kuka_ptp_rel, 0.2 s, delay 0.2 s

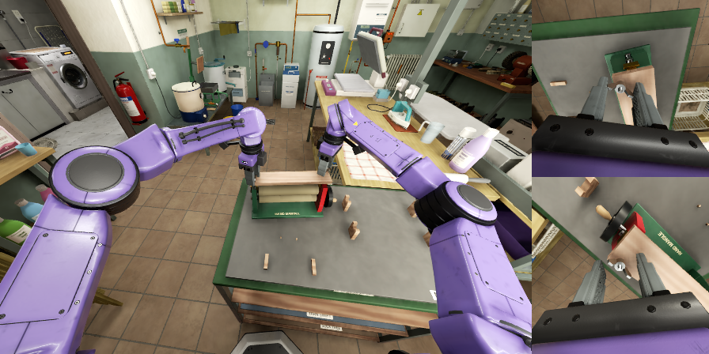R joints 91 35 101 64 42 126 116, 625 -258 1060, 0 0 -100, -75 66 0, 46. L joints 115 3 59 59 -24 -97 -40, 589 12 1062, 0 0 -100, 91 -42 0, 38. Torso joints 779. Base. Camera 132 -4 1499, 72 -4 -69, -6 -100 0

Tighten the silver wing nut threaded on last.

R: PTP_REL {A1 1.93, A2 0.14, A3 -3.38, A4 0.11, A5 3.54, A6 -2.08, A7 -23.10}
L: GRIP(28.0)
